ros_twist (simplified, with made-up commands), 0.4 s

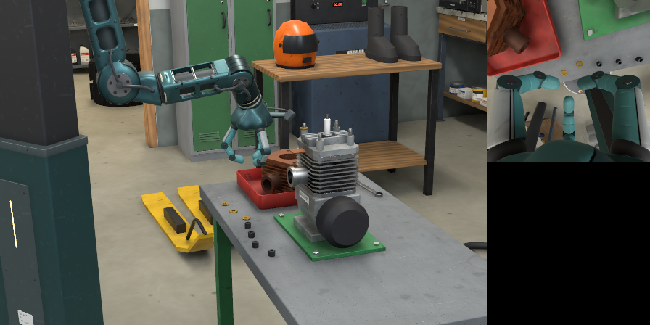R 375 -199 130, -2 2 -100, -100 -10 2, 32, tips 0 -25 136, 21 12 136, -21 12 136. Base. Camera -1030 -1163 664, 78 55 -30, 57 -82 -3

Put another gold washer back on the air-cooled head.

twist: {linear: {x: 0.028, y: 0.148, z: -0.159}, angular: {x: -0.03, y: -0.02, z: 0.37}}
gripper: {position: 0.032}
thumb: {thumb_x: 0.000, thumb_y: 0.000, thumb_z: 0.000}
index: {index_x: 0.000, index_y: 0.000, index_z: 0.000}
middle: {middle_x: 0.000, middle_y: 0.000, middle_z: 0.000}
cmd_vel: {linear: {x: 0.000, y: 0.000}, angular: {z: 0.000}}
